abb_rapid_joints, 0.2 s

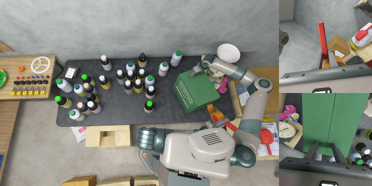R joints 90 23 -101 86 88 -75 30, 677 -91 1111, 6 4 -100, -54 84 0, 58. L joints 8 -2 -81 112 -43 -36 -6, 312 -341 1138, 55 -84 1, -53 -36 -77, 22. Torso joints 928. Base. Camera 39 260 2279, 32 7 -95, 18 -98 -2
T_ROB_R: MoveAbsJ [89.8,23.0,-101.3,85.6,88.3,-75.1,30.3], vmax, fine, tool0;
T_ROB_R: g_MoveTo 57.7;
T_ROB_L: MoveAbsJ [7.7,-2.0,-80.8,112.5,-42.9,-36.2,-5.5], vmax, fine, tool0;
T_ROB_L: g_MoveTo 21.9;
Set_torso [928.3];
Set_base [0.0,0.0,0.0];

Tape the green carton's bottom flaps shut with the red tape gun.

T_ROB_R: MoveAbsJ [89.3,23.1,-101.5,85.5,88.1,-74.7,29.8], vmax, fine, tool0;
T_ROB_R: g_MoveTo 58.4;
T_ROB_L: MoveAbsJ [9.5,-0.5,-80.4,113.8,-40.5,-37.0,-6.1], vmax, fine, tool0;
T_ROB_L: g_MoveTo 0.0;
